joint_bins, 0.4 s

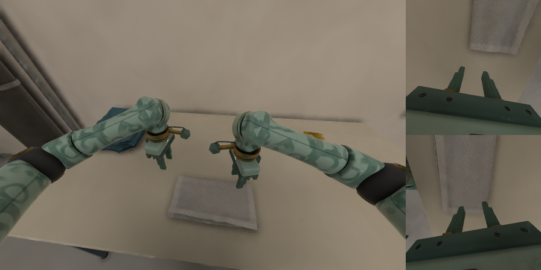R joints 79 24 -72 109 124 -131 23, 433 -73 939, -2 1 -100, 97 25 -1, 40. L joints 74 39 -62 108 125 -134 15, 472 186 940, -1 0 -100, -99 12 1, 40. Torso joints 295. Base. Head 7 40. Camera 168 10 1340, 76 9 -64, 12 -99 0

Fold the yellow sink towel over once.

132 90 141 62 121 114 76 93 136 103 148 55 119 111 71 93 128 128 128 128 128 128
